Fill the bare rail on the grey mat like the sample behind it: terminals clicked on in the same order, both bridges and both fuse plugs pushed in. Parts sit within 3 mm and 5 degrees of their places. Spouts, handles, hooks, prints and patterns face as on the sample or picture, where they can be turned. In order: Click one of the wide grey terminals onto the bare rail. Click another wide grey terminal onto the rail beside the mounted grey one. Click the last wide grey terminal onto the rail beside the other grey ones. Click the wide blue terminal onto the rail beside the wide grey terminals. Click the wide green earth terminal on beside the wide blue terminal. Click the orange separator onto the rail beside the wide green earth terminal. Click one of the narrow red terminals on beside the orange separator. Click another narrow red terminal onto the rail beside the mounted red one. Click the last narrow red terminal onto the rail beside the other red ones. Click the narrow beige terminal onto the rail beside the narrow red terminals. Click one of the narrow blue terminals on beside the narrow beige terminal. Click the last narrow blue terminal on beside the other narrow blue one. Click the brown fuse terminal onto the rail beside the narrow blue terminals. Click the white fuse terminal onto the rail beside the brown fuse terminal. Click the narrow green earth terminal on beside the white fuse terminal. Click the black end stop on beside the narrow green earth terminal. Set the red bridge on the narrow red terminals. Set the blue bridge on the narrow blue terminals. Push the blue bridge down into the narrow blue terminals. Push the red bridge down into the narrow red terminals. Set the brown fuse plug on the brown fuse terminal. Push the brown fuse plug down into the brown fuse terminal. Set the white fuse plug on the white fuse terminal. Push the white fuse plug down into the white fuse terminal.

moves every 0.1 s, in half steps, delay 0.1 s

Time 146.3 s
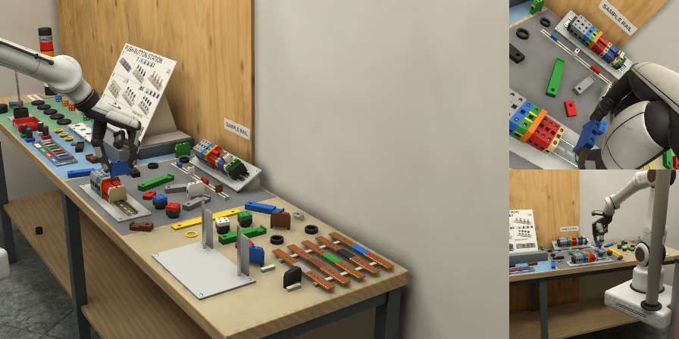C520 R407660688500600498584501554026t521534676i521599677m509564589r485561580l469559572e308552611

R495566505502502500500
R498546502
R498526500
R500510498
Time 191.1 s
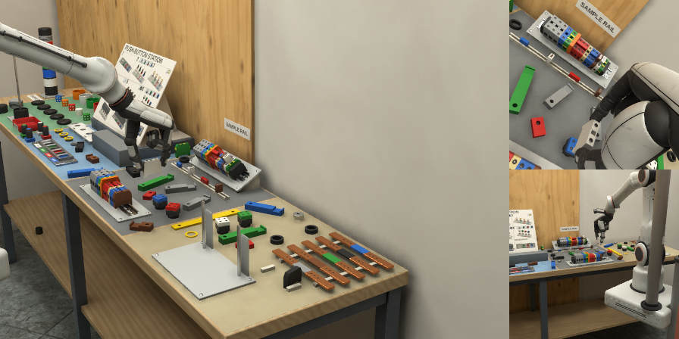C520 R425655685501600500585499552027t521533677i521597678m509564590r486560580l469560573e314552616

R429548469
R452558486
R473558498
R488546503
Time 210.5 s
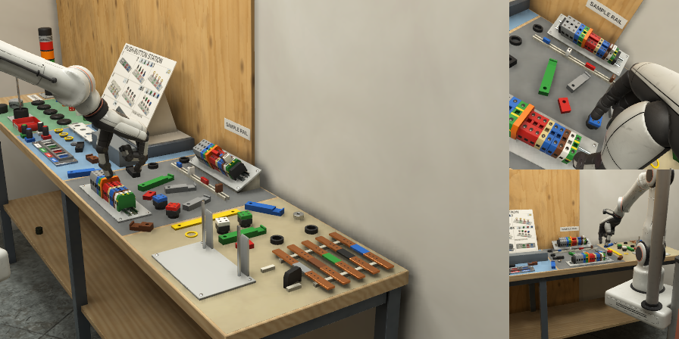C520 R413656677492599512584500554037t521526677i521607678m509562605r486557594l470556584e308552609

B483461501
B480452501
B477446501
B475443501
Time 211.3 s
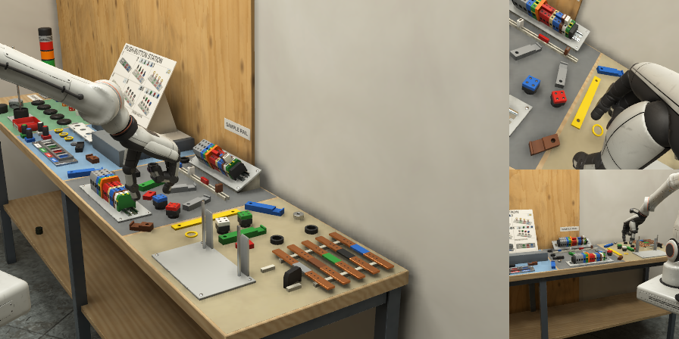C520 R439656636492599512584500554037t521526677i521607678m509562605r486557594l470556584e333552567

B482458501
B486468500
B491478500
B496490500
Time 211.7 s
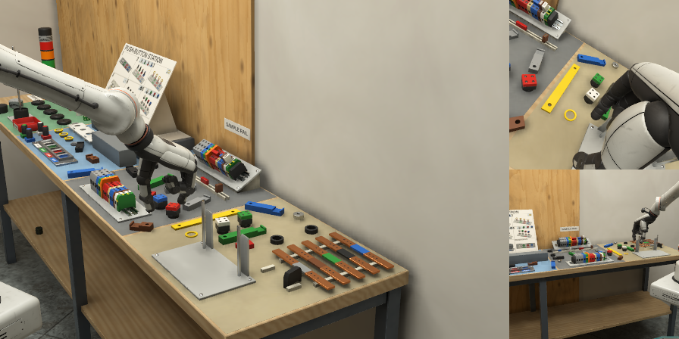C520 R447656622492599512584500554037t521526677i521607678m509562605r486557594l470556584e341552554

hold
hold
hold
hold
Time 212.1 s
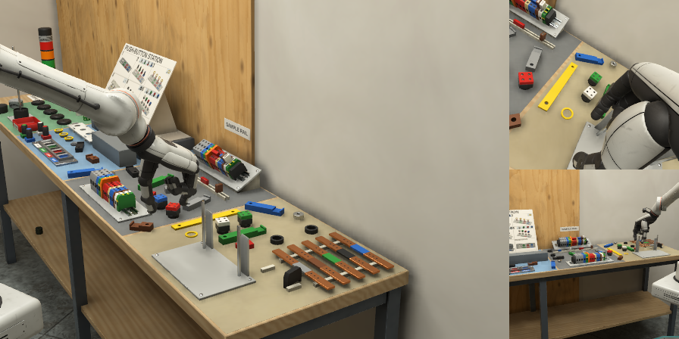C520 R447656622492599512584500554037t521526677i521607678m509562605r486557594l470556584e342552553

R500484500t500499500i500501500
R502466498500498500500t500498500
R509444494500496498500
R521434485498496498500
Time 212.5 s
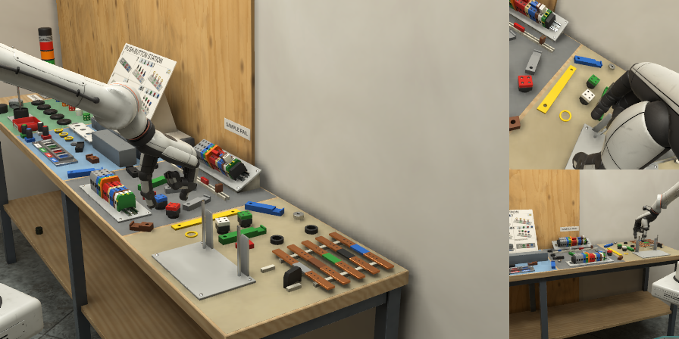C520 R448649621492599512583500555038t521525677i521608678m509562605r486557594l470556584e340552552

R545436471498494498500
R568450458498494498500
R581472449498492498500
R586486444495492497500
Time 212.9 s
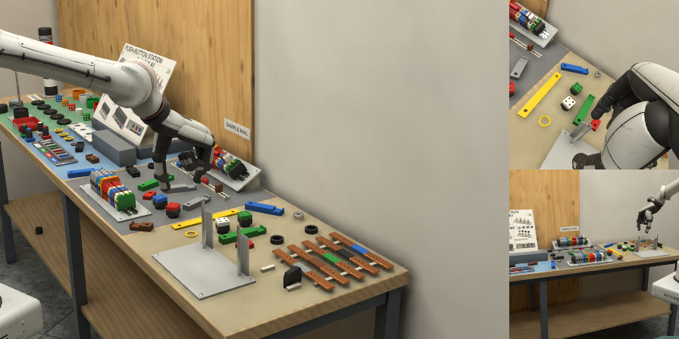C520 R463638612493599509580500560039t521525677i521608678m509562605r486557594l470556584e346552555

R586496444495492497500
R586498444497492497500
R586500444497492497500
R584500444497492495500
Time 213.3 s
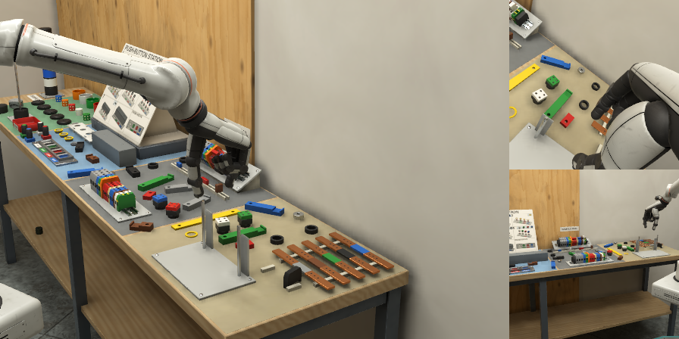C520 R479638601494600507577500564039t521525677i521608678m509562605r486557594l470556584e362553558

R586500446497492495500
R584502446495494495500
R584506444495494495500
R582512444497492495500
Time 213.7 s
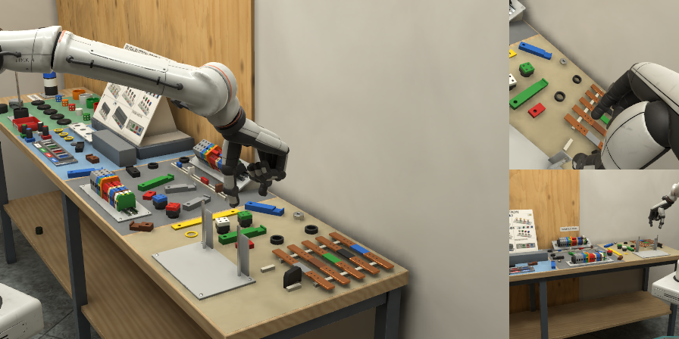C520 R498638588496600503573500569039t521525677i521608678m509562605r486557594l470556584e379558557

R576530448497492497500
R568548456497494497500
R550568466497496495500
R530578479497496495500
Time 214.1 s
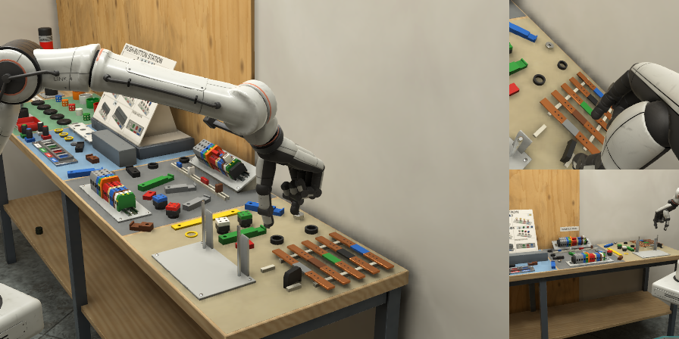C520 R514651578498600501568501573039t521525677i521608678m509562605r486557594l470556584e395566554

R512576489499496496500
R503562495499498496500
R498544498
R496528501
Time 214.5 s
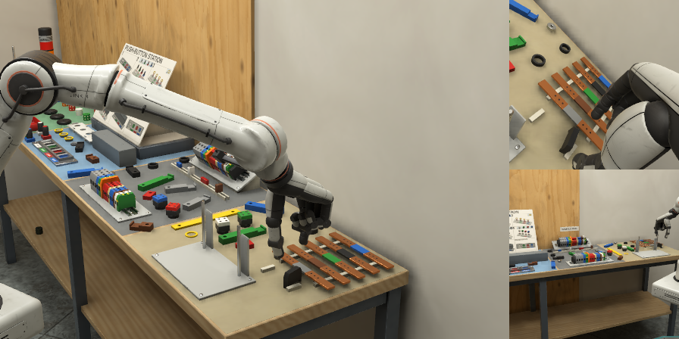C520 R516662577499600500567500574039t521525677i521608678m509562605r486557594l470556584e399569553

R496514501
hold
hold
hold
hold
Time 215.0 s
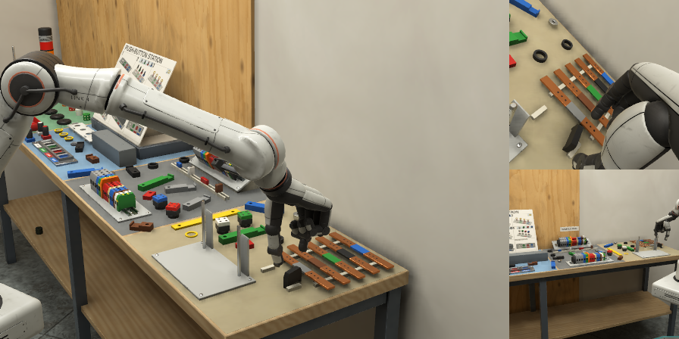C520 R515664577500600500567500574039t521525677i521608678m509562605r486557594l470556584e399569553

hold
R496496501
R494496501
hold
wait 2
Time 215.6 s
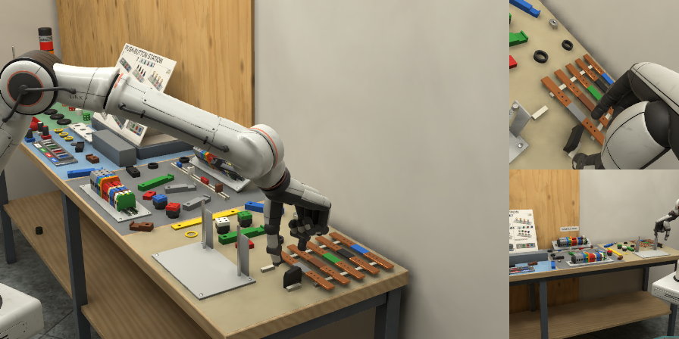C520 R515664577500600500567500574039t521525677i521608678m509562605r486557594l470556584e399569553

R500512502500498500500
R501526504500496500500
R499538504500496500500
R498538502500498498500
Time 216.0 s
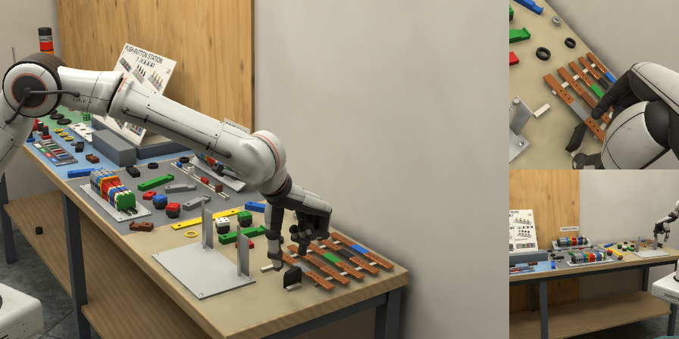C520 R515670578500600500565500576039t521525677i521608678m509562605r486557594l470556584e401570553

R498534500
R496526499
R492512492
R487502487
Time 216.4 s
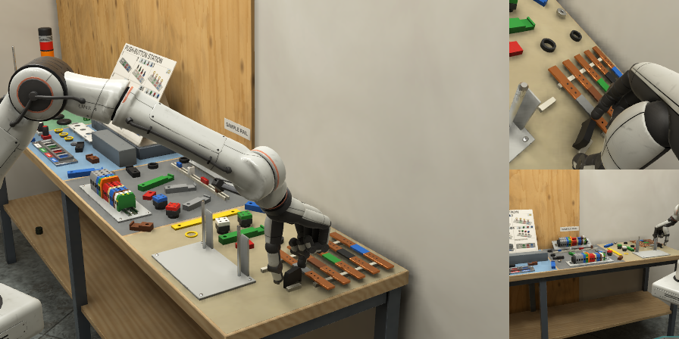C520 R515676577500600500565500576039t521525677i521608678m509562605r486557594l470556584e403571553

R486496485
R487498489
R496502499
R504508509
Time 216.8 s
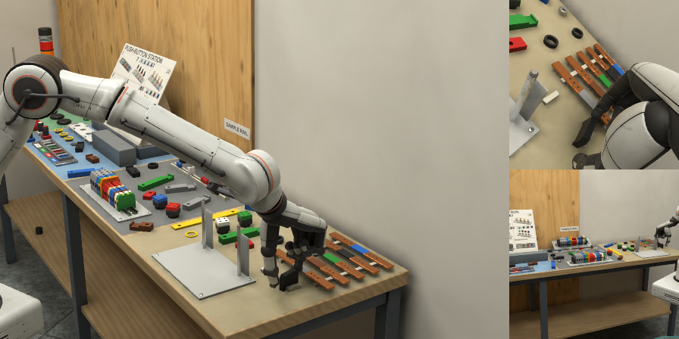C520 R513676575501600500565499576039t521525677i521608678m509562605r486557594l470556584e401570552

R507512511
R504514507
hold
hold
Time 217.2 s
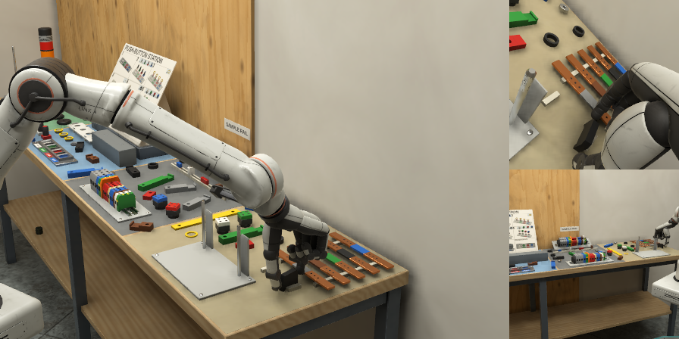C520 R514678577500600500565500576039t521525677i521608678m509562605r486557594l470556584e403572553

hold
R500498500500506500500t500502500i500499500
R500498502500510500500t500509499i500492499m500500499r500500499l500500499
R498496502500508500500t500503500i500497500m500500501r500501500l500500501
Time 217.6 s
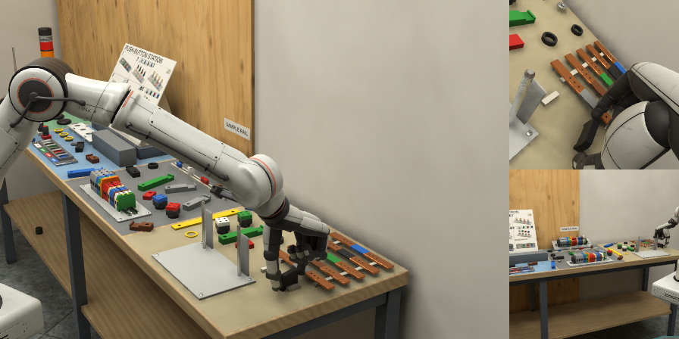C520 R515678577500600500568500573036t521527677i521606678m509562605r486557594l470556584e403571553

Rt500506499i500494499m500501500r500500499l501500500
Rt500499500i500501500m500500501r500500501
hold
Rt500500501i500499501
Rt500503500i500497500
Rt500504500i500496500
